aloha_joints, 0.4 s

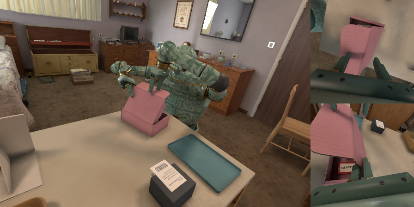R joints 108 58 -67 116 -87 60 -65, 574 -109 157, 28 80 -54, 88 1 47, 8. L joints 141 15 -80 85 -109 122 -56, 538 10 229, 9 -14 -99, 100 2 9, 64. Torso joints 93. Base. Camera 1215 465 550, -75 -49 -45, -59 80 13
[2.460, 0.266, -1.402, 1.492, -1.903, 2.136, -0.974, 0.58, 1.877, 1.018, -1.171, 2.030, -1.516, 1.048, -1.139, 0.07, 0.093, 0.000, 0.000, 0.000]

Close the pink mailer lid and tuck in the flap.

[2.384, 0.288, -1.410, 1.565, -1.926, 2.074, -0.915, 0.53, 1.878, 1.019, -1.168, 2.029, -1.510, 1.047, -1.136, 0.06, 0.093, 0.000, 0.000, 0.000]
